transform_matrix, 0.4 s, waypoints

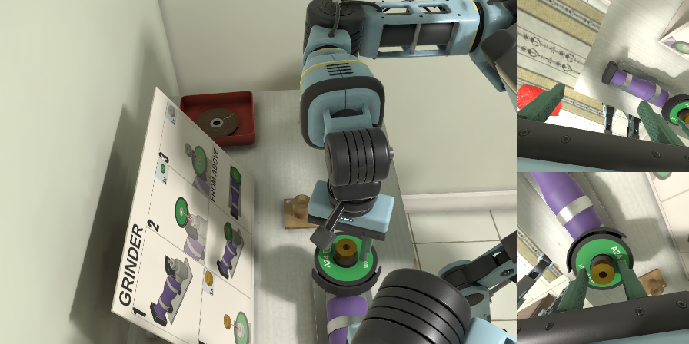R 476 -6 137, 0 0 -100, 84 -55 0, 46. L 545 273 256, 0 0 -100, 0 -100 0, 110. Base. Camera 668 417 840, -10 -66 -75, -97 23 -7
right matrix: 0.546 0.838 0.003 0.476 0.838 -0.546 -0.001 -0.006 0.001 0.003 -1.000 0.137; gripper: 0.046
left matrix: 1.000 0.002 0.000 0.545 0.002 -1.000 0.000 0.273 0.000 0.000 -1.000 0.256; gripper: 0.110
base: 0.000 0.000 0.000

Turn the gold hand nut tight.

right matrix: 0.526 0.850 0.006 0.476 0.850 -0.526 -0.005 -0.006 -0.001 0.007 -1.000 0.136
left matrix: 1.000 0.002 0.000 0.545 0.002 -1.000 0.000 0.273 0.000 0.000 -1.000 0.255
